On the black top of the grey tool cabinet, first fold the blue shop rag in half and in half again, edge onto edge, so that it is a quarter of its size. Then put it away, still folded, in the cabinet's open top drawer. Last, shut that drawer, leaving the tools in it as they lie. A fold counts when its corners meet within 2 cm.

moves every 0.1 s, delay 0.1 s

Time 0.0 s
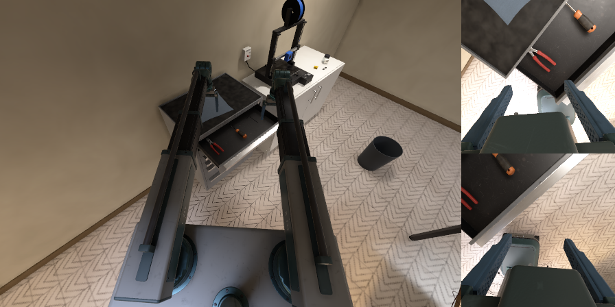C555 R550673430499600500600501494080e549610404 L465673446500600500600500495080e465610421

R500498499 L500498499
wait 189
R493498508504498499497 L498498503504498500497
R485497519508495499491 L496497507508495500500
R478496529511493499500 L493496511512493500491
R475495535514492500485 L492494514515492500485
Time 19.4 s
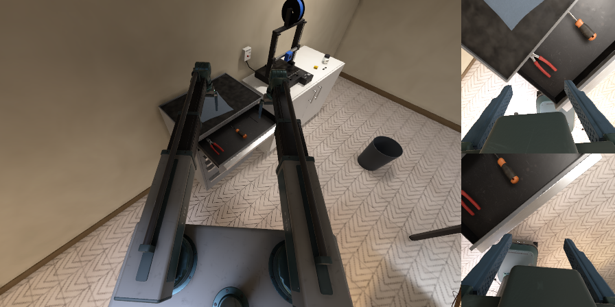C555 R545673436500600508600500499080e546610405 L464673449500600507600500500079e464610419

R473493538515491501500 L492492515516492500500
R473491537515491501494 L493491515515492501494
R472489538516491501500 L493489516515491502500
R472487538516491502495 L493487516515491502495
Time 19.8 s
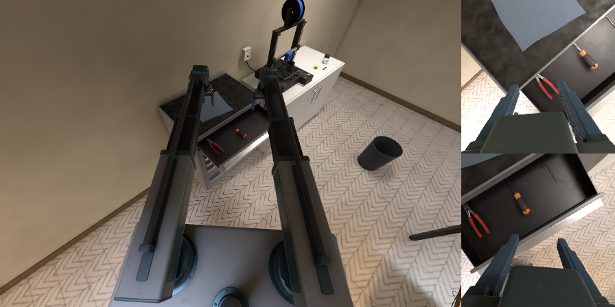C555 R532670454496595531599499513059e536610409 L461670457495595531599500514059e463610412

R472485538515491503500 L493485515515492502500
R472484537515491503494 L492483515515492503494
R473482537515491504500 L492481516515491504500
R473480538515491505494 L492480516515491504494
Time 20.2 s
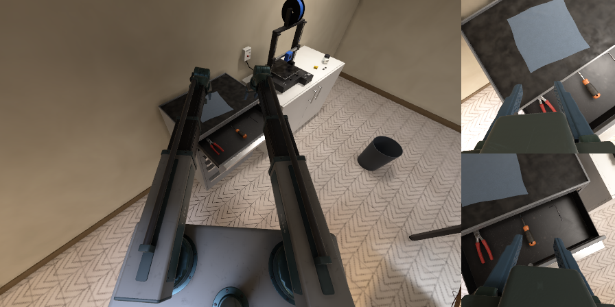C555 R520664471487586550596500526048e531610414 L457664464486586550596500526048e465610407

R473479538515491505500 L493478515515491505500
R472477537515491505495 L492477515515491505495
R472475537515491505500 L492476515514491505500
R472474538515491506494 L492474515514491506494
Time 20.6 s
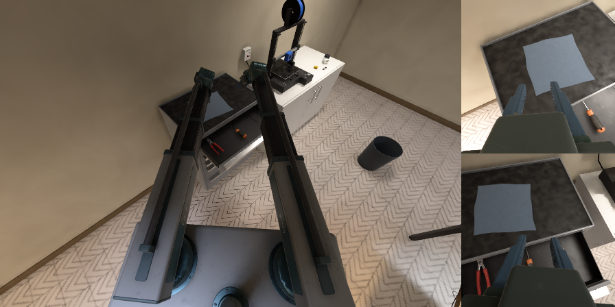C555 R508656487473572564592500539037e528610422 L454656471473572564592500539037e469610405

R473473538514491507500 L493473516514492507500
R474472537514492507497 L493472515514492507497
R478476530511493506500 L494476512511493506500
R484481520508495505500 L496482508508495504500
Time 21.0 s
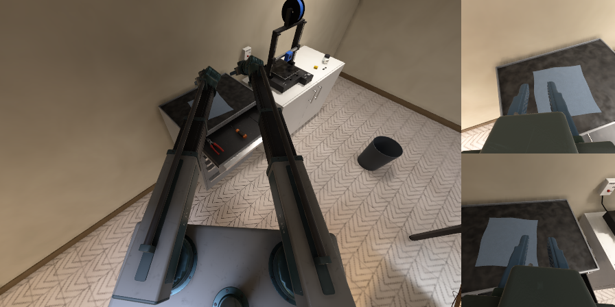C555 R498647501461558572588500548028e526610430 L451647477460558571587500548028e473610406

R492488510 L498488503
R498494501502499501500 L499494500502499501500
R500496498
hold
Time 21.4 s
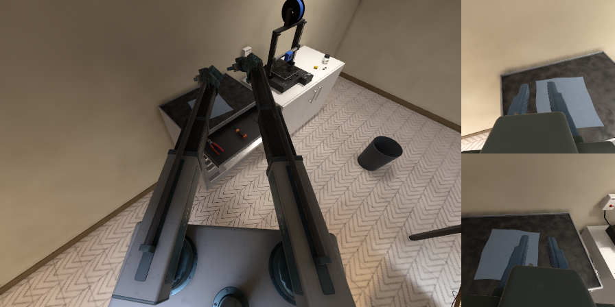C555 R495644506457553573586500551028e525610434 L450643479456552573586500552028e475610408

hold
hold
L500497498
L500497497
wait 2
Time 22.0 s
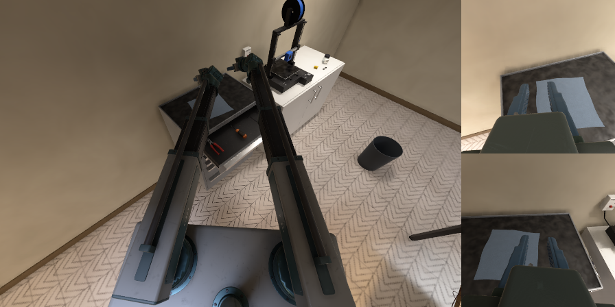C555 R495643506456552573586500551028e525610434 L450643478456552573586500552028e475610407

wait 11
R500499499 L500499499
R500502499e500504502 L500502499e500504501
R500507499e500509501 L500506499e500509501
R500511499e500514501 L500511499e500514501
R500515499e500517501 L500515499e500517501
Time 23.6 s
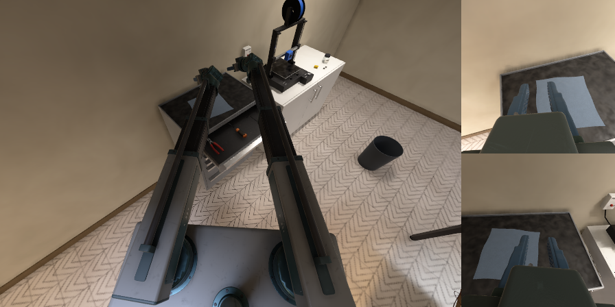C555 R495644506457553573586500551028e525610434 L450643478456552573586500552028e475610407

R500519498e500520501 L500519498e500520501
R500523498e500522502 L500523498e500522502
R500526499e499523503 L500526499e499523503
R500525499e499522504 L500525499e499522503
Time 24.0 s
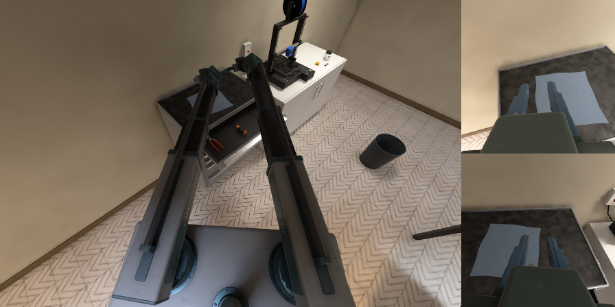C555 R495644506457553573586500551028e525609434 L450644478456553573586500551028e475609407

R500525499e499523503 L500525499e500523502
R500524498e500523502 L500524498e500523502
R500523499e500522502 L500523499e500522501
R500523499e500522502 L500522499e500522501
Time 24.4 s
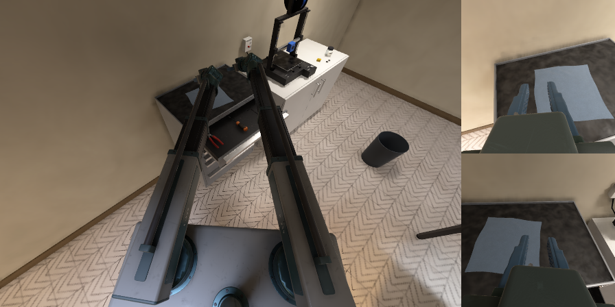C555 R495645506457554572586500551028e525609435 L450644478457554572586500552028e474609408

R500522499e500522501 L500522499e500522501
R500522499e500522501 L501522499e500522501
R500523498e500522501 L501522499e500522501
R501523499e500522502 L500523499e500522501
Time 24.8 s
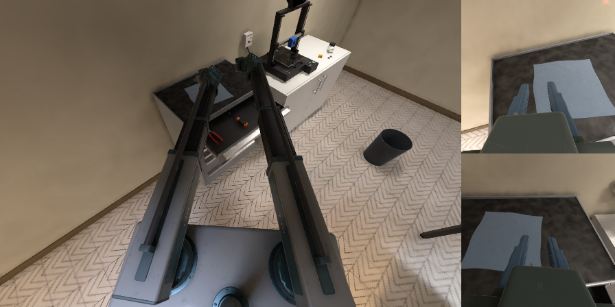C555 R495644506457554572586500551028e525609435 L450644478457554572586500551028e475609408

R500523499e500522502 L500523498e500522501
R500523499e500522502 L500523498e500522501
R500523498e500523501 L500523499e500523501
R500523499e500523501 L500523499e500523502
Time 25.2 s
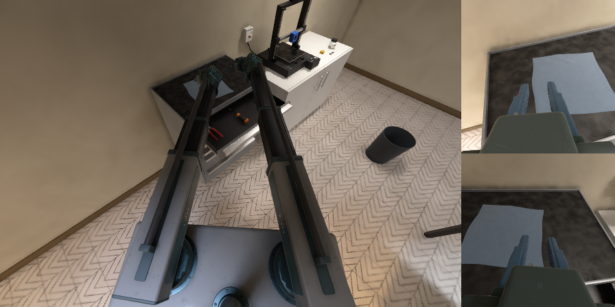C555 R495644506457554572586500551028e525610435 L450644478457554572586500552028e475610408

R500522499e500522502 L500522499e500522501
R500523499e500522502 L500523499e500522502
R501523499e500522501 L500523499e500522502
R501523499e500523502 L500523499e500523501
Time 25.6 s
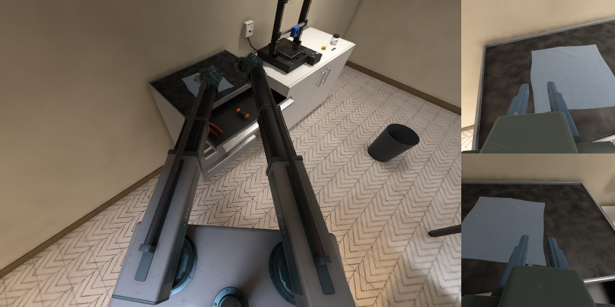C555 R495644506457554572586500551028e525609435 L450644478457554572586500551028e475609408

R500523499e500522501 L500523499e500522501
R500523499e500522502 L500523499e500522501
R500523499e500522502 L500523499e500522501
R500523499e500523501 L500523499e500523501
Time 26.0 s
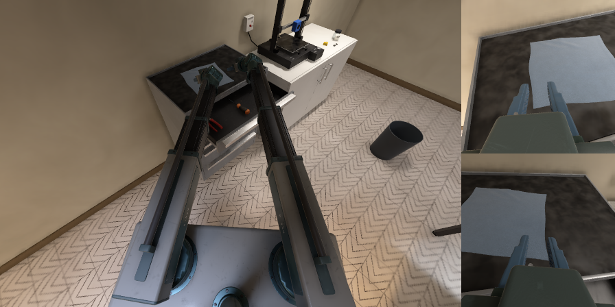C555 R495644506457554572586500551028e525610435 L450644478457554572586500552028e475610408

R500523499e500523501 L500522499e500523501
R500520499e500522500 L500520499e501522500
R500516499e501522499 L501517499e501522499
R500512499e501517499 L501512498e501517499
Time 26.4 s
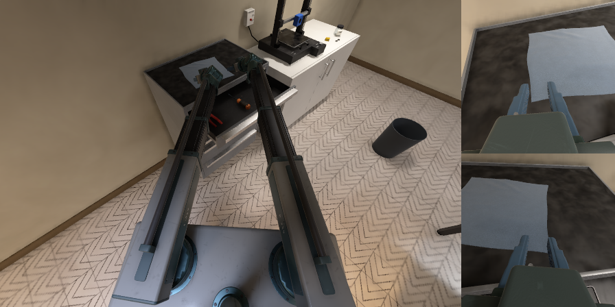C555 R495644506457553573586500551028e525609435 L450644478456553573586500552028e475609408

R500507499e500510500 L500507498e500510500
R500502499e500504501 L500502499e500504501
hold
hold
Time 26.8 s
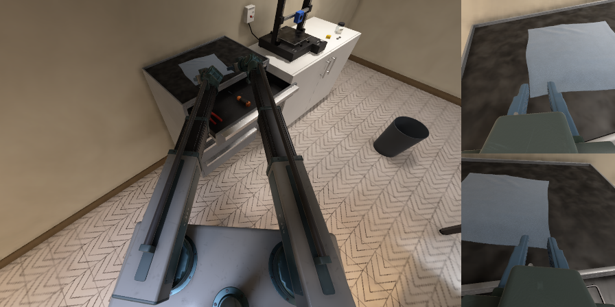C555 R495644506457553573586500551028e525610435 L450643478456552573586500552028e475610407

L500497499
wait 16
R498502507498500499500 L498502507498500499500
R496507515496499497500 L496508514495499497500
R494515518492499495500 L495516517491499495500
R496519514490499494500 L496520513489500494500
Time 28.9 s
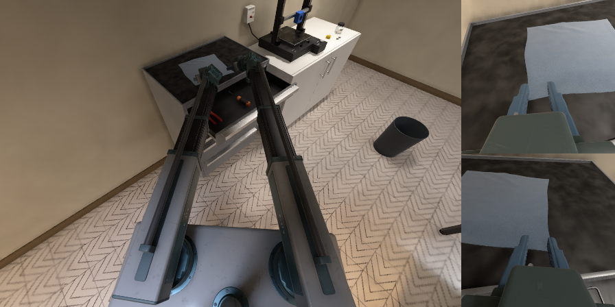C555 R494646510458557570585500552028e523610442 L449646482457557570585500552028e473610415

R497515506491500495500 L498517506490500494500
R499508500494500496500 L500512501493500495500
R500502498 L500505499496500497500
hold
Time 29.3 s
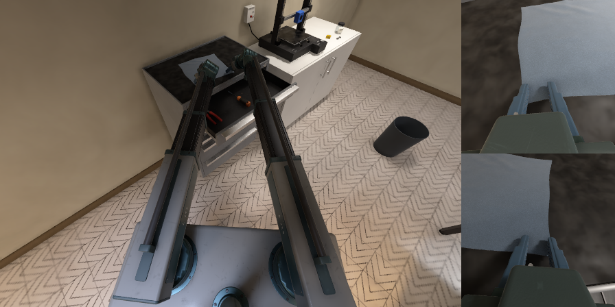C555 R493652513461566564585500552028e521610448 L448653486461567563585500552028e471610421

L500503499
hold
hold
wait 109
R501504497498500499500 L500507498496499497500
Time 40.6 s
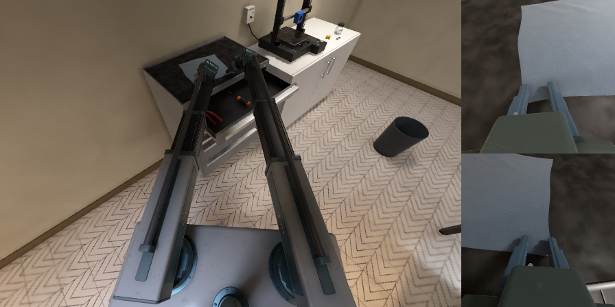C555 R493652513461567563585500552028e521610449 L448653486462568563585500552028e470610422

R501507494496500498490 L501509498495499496490
R496506494497500498490 L506509501495498497490
R491505497499500499490 L509508504497499498490
R501502505500500500500 L499502502500501499500
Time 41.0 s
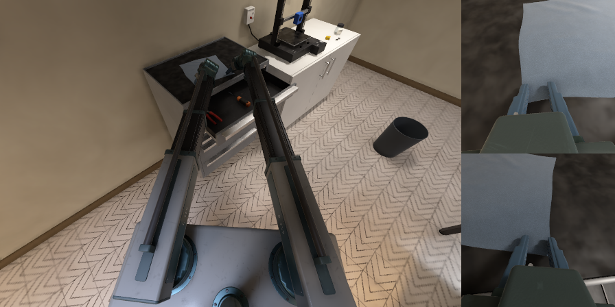C555 R492652512462568562585500552028e520610450 L449653487461569561585501553028e471610425

R505502507500500500490 L495502502
R505503505499500500491 L496502502499500499491
R502502502499500499493 L498502502499500499491
L498502501499500499495
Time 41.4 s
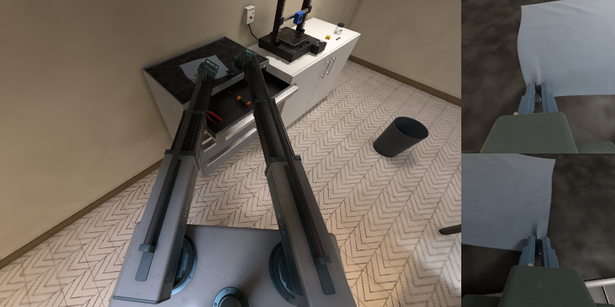C555 R493652512461568562585501552006e520610449 L449653486462568562586500552009e471610423

R502503502499500499497
hold
R501502502 L498503501499499500500
hold
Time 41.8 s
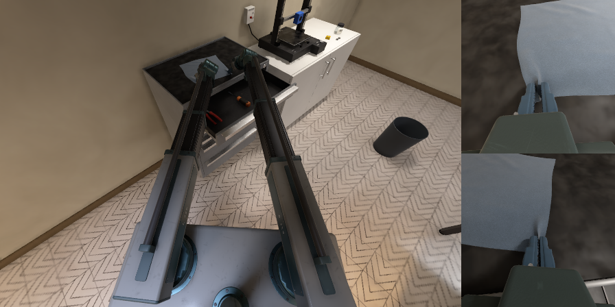C555 R493653512461568562585501552002e521610449 L449653487463568563586499551007e470610423

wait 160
L497502500
R501496503503500500500 L498496499502499502500
R499488503507500503500 L499488499506499504500
R496476499512500506500 L495476496511499507500
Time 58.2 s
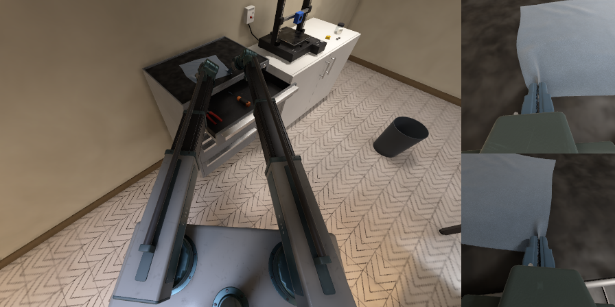C555 R492652512460566564585500553002e521610446 L449652486461566564586500552002e472610420

R493465492516500508500 L491466491515500509500
R488460482517499510500 L483461486517502510500
R484458475517499510500 L476459483517504510500
R482458471517499510500 L473458481517504510500
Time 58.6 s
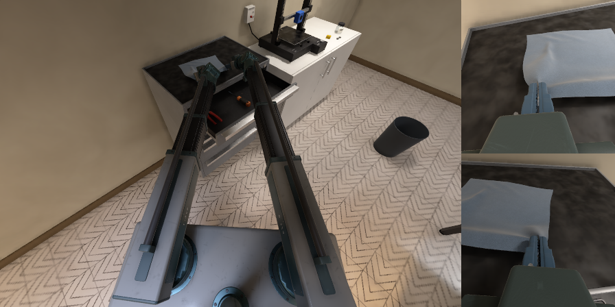C555 R488640507452546575584500554002e521610433 L444640483456546577587499550002e469610407

R482456469517499510500 L472457480517503510500
R483455469517499511500 L475456480518503510500
R484454469517499511500 L477455480518502509500
R485453468518500511500 L478454479518501509500
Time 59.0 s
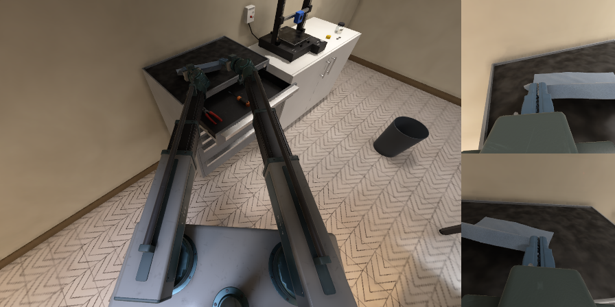C555 R480623494446520582583500555002e518610416 L434623475455520587589500546002e460610394

R487453469517500511500 L480454480518501509500
R489454474517500511500 L483454484518501509500
R492453482517500511500 L487454489518501509500
R495455495517501511500 L491456498518500509500
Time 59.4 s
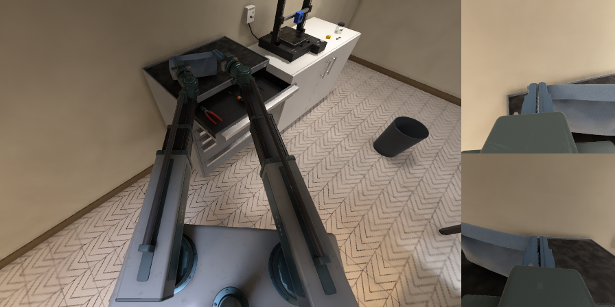C555 R474606483444492583583500556002e514610406 L426606469456492589590500544002e454610387

R498459507515501510500 L495460507516500508500
R497483521506501504500 L494483520507500503500
R494512533495501496500 L492512531495500497500
R491530539488501492500 L489529538487500494500
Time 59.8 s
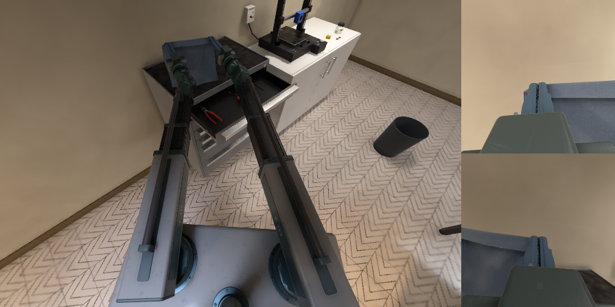C555 R472595486446475580583500556002e511610411 L423596472457476587590500544002e452610392

R491537539485501491500 L489534538485500493500
R492538537484501490500 L489536537484500493500
R493538537484502490500 L490537536484501493500
R493536535485505491500 L490534534485503493500
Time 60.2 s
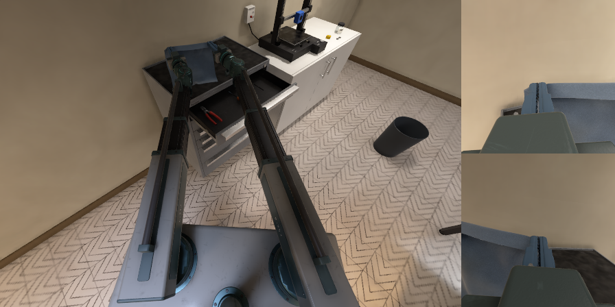C555 R467611504445501583583500555002e506610429 L418612491456502590590500544002e447610411

R494532531487509492500 L491531530486504494500
R495529527488511492500 L492528526487505495500
R496526523488511493500 L493526522488506495500
R498525517488511494500 L494525516488506495500
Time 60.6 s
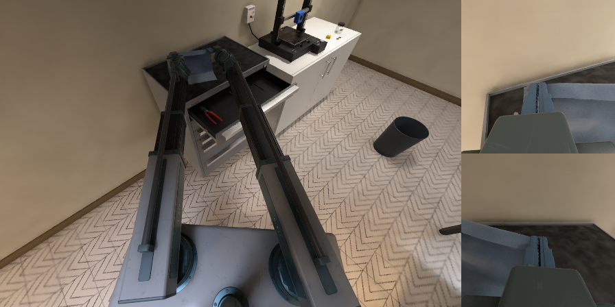C555 R463624516454520586588500547002e499610437 L415624502462521590592500539002e442610420

R501527505487512495500 L497527504486506495500
R506528491486512495500 L502529490485506496500
R511527472486510494500 L507528472485505496500
R515525461487507495500 L510525460486503496500
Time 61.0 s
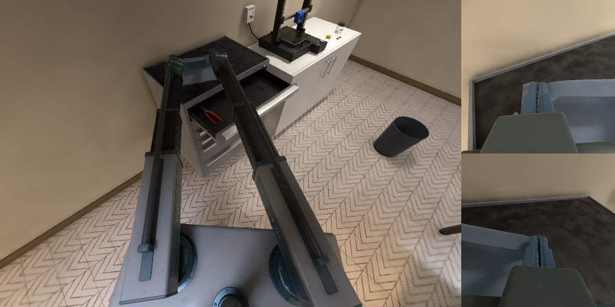C555 R463637517471542586595500532002e489610437 L415637504473542587596500530002e436610423

R513518463490504496500 L509518461489501497500
R510511473493502498500 L506511471493500498500
R506505486 L502505485
L500501493
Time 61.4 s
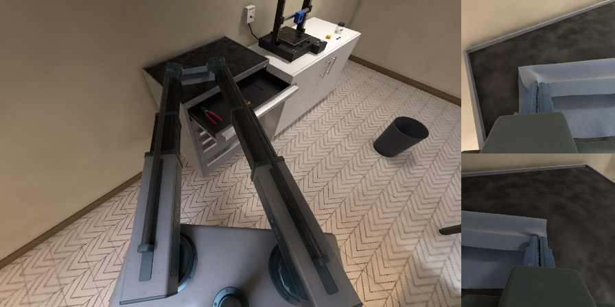C555 R467644504477554581596500527002e489610429 L419645491477554581596499527002e437610415

R502499499 L499499497499500501500
R502498499500500499500
R502498499
L498497498
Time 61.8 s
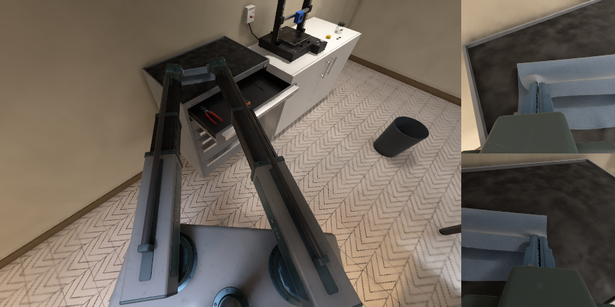C555 R467645504477554581596500527002e489610429 L419645490478555580596500527002e437610415

hold
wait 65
R502498492500502500500 L496498493500501500500
R501500484499503500500 L495499487499502500500
R501503477497503499500 L494502481497502500500
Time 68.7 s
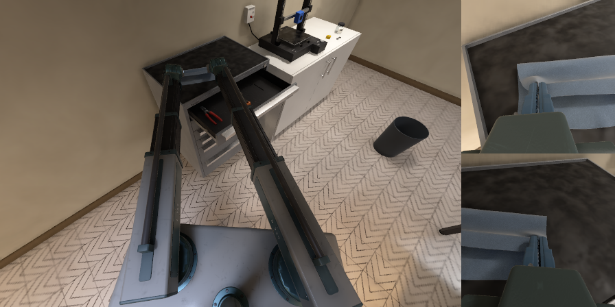C555 R467645503478555581596500527002e489610428 L419645489478555580596499526002e436610414

R502507476495503498500 L496507480495502500500
R501511481493502498500 L499511484493501499500
R500513489491501498500 L502513489491500499500
R500512496492500498500 L502511495492499499500
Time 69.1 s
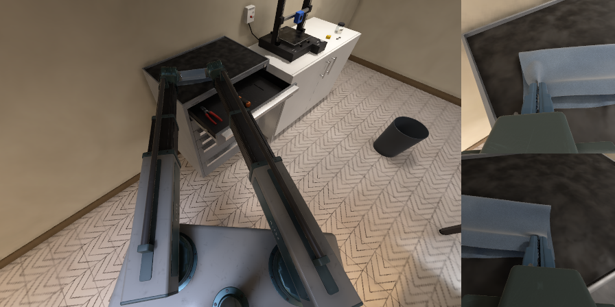C555 R466649494482562577597500523002e487610422 L418650483482562576597499523002e434610410

R499508499494500498526 L501507499494499500526
R499503499 L501503500497500500500
hold
hold
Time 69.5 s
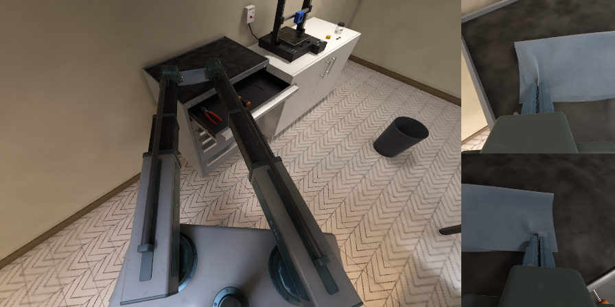C555 R466652494483567573597500523002e485610425 L419653483483567572597500523012e434610413

hold
hold
hold
hold
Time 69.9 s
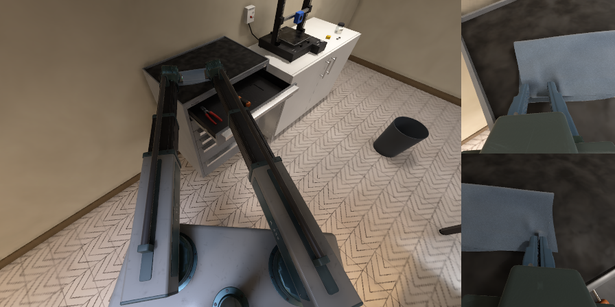C555 R466652494483567573597500523006e485610425 L419653483482567572597500523028e434610413

hold
hold
L499499499
R501500500 L497499499
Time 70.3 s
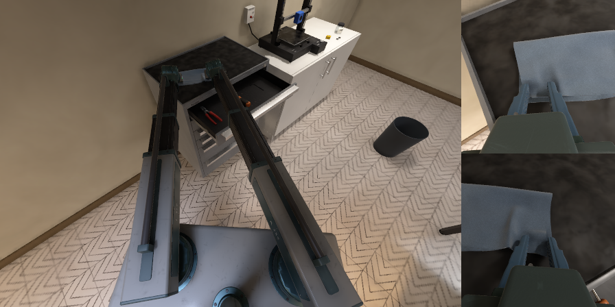C555 R466652494483567573597500523028e485610425 L419653483482567572597500523028e434610413

R504500500 L495499498
R506499501 L494499498
R506498501 L494498498
R505495500503500500500 L495494498503500501500
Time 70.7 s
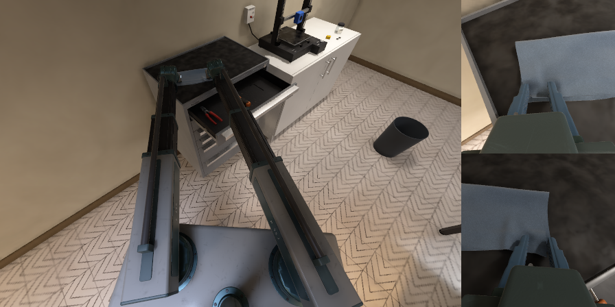C555 R468652494483567573597500523028e487610425 L417653482483567572597500523028e433610412

R505489498506500501500 L499489497506500502500
R513482488509499502500 L508483492509500502500
R525476478511499503497 L518479488509499502506
R534476474511498503500 L531483488507499502500
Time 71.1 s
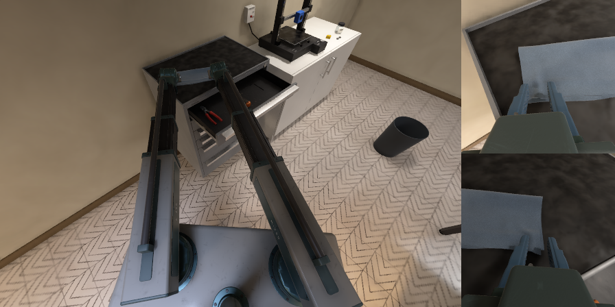C555 R474647490481557580597499524028e494610416 L419647479481559579597500524028e436610405

R538480476509495503494 L542490492504500501512
R541486479507493502500 L546496495
R540489482505492501500 L545498495501500500514
R534492486503493501500 L538498496
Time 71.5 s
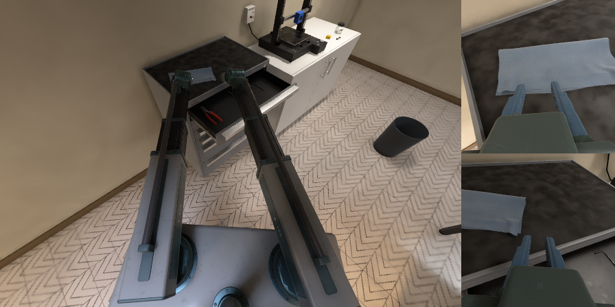C555 R488641482474549583595500530022e508610406 L435646477480556580597500524042e447610402

R526495491501494501500 L527498497
R513497496 L514498498
R505498499500499500497
R499498499500500500497
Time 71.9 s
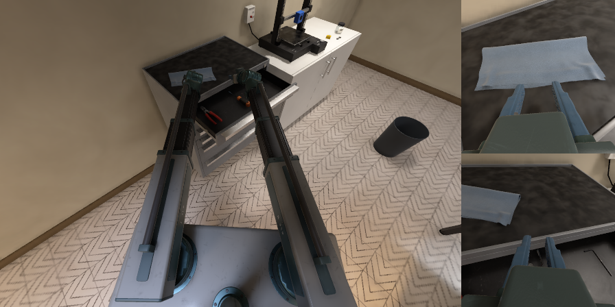C555 R498640479467547582593500537022e522610403 L444645476480556581597500524042e457610401

R499498499500500500497
hold
R500498499500500500497
hold
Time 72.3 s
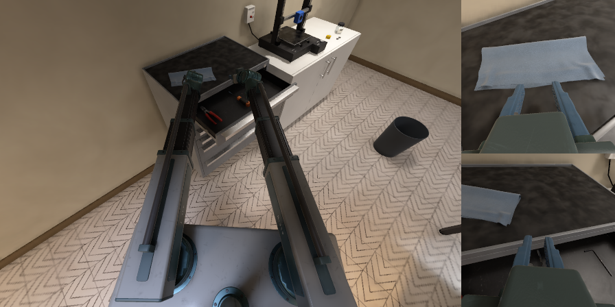C555 R497640479467547582593500537019e522610403 L444645476480556581597500524042e457610400

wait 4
R501497498
hold
hold
R500498499
hold
hold
hold
R500497499 L500497499
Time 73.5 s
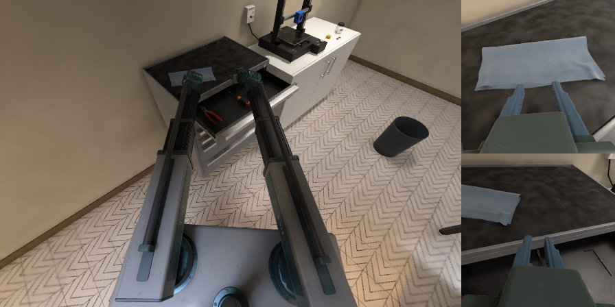C555 R498640479467547582593500537019e522610402 L444645476480556581597500524042e457610400

R500492499e500494501 L500492499e500494501
R500484499e500486501 L500484499e500486501
R500478499e500480501 L501478499e500480501
R500479499e500481501 L501479499e500481501
R500486499e500488500 L500486499e500488501
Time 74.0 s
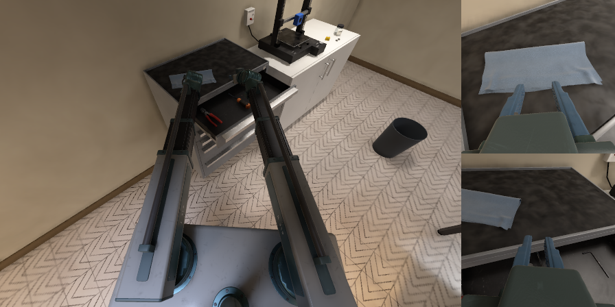C555 R498640479467547582593500537019e522610402 L444645476480556581597500524042e457610400

hold
hold
hold
hold
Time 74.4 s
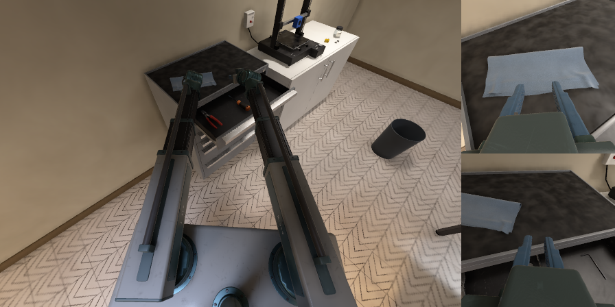C555 R497640479467547582593500537019e522610402 L444645476480556581597500524042e457610400

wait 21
R502498498 L500498501
R512499494500498499500 L498500509499500500500
R523500488499496499497 L494503518497500499500
R535502482498495499500 L491508527495500499500
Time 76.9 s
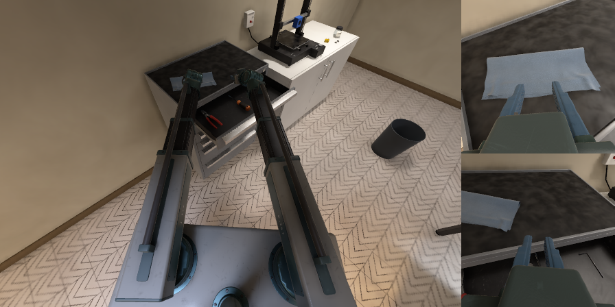C555 R501640478466547581592499539019e524610402 L444646479480556580597500524042e457610402

R543503479498494499500 L489512532492500498500
R546503478497493499500 L491517530489500497500
R546503478497493499500 L493520525487500497500
R545503478497493499494 L496521514485500497500
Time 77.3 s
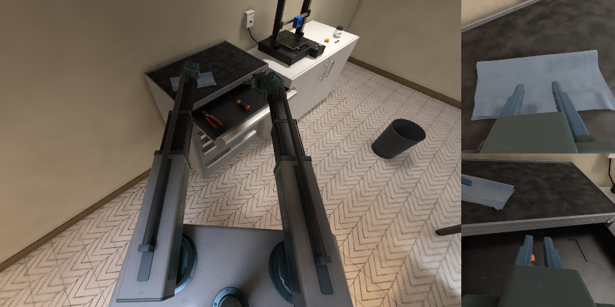C555 R519642469460550576588500547016e542610396 L439653492482567572597500524042e452610419

R545503477497493499493 L498520505485500497500
R546504477497493498500 L499516500487500497500
R546504478498493498500 L500510499491500497465
R546503478498493498500 L500504499495500498500
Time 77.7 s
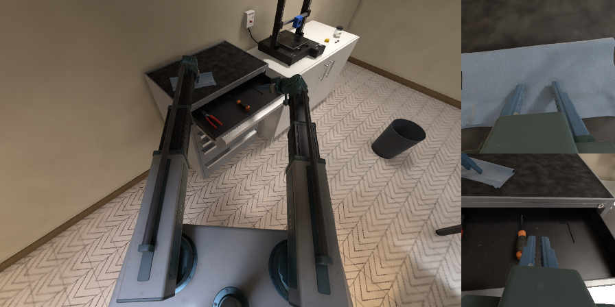C555 R538644460453554570583499556008e561610392 L438661495485580558597501524042e449610433

R545505478497493499492
R546506479497493498500 L500501499499500500500
R544506480497494498500 L500500500501500501490
R536504483498495498500 L500499500501500501491
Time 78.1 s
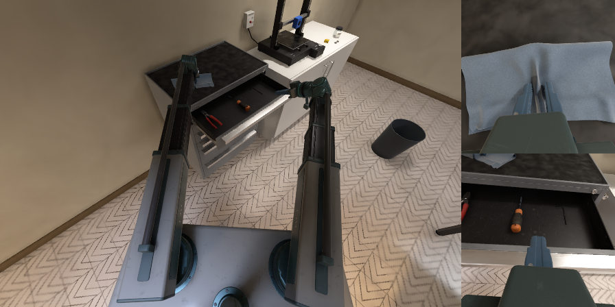C555 R558646452448557563577499564000e581610388 L438661495486581557597500524011e448610435

R525502488499496499500 L499499500500500500495
R513500493 L499496500502499500494
L500491500505500501490
R500499499 L500484500510500502492
